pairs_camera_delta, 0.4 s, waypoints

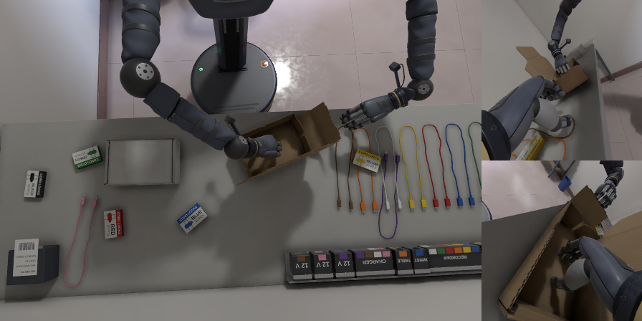R 85 -39 974, 4 27 96, 92 -38 6, 47, tips 16 16 125, 22 78 126, 4 78 125, -12 78 122, -28 81 110. L 389 -155 945, -49 31 82, 79 -25 56, 46, tips 15 -19 124, 21 -78 125, 4 -81 125, -13 -84 122, -28 -85 109. Base. Camera 1778, 1 -14 -99

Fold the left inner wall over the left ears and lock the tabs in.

R: position x=-1 y=+1 z=+7 rotation rx=+0.0 ry=+0.0 rz=-0.1 grip=-1 thumb thumb_x=+0 thumb_y=+0 thumb_z=+0 index index_x=-1 index_y=+0 index_z=-1 middle middle_x=+0 middle_y=+0 middle_z=+0 ring ring_x=+0 ring_y=+0 ring_z=+0 little little_x=+0 little_y=+0 little_z=+0 | L: position x=-14 y=+12 z=-2 rotation rx=-0.1 ry=-0.1 rz=+0.0 grip=+11 thumb thumb_x=-1 thumb_y=+7 thumb_z=+1 index index_x=+0 index_y=-4 index_z=+0 middle middle_x=+0 middle_y=-3 middle_z=+0 ring ring_x=+0 ring_y=+0 ring_z=+0 little little_x=+0 little_y=+0 little_z=+0 | base forward=+0 left=+0 turn_left=+0.0
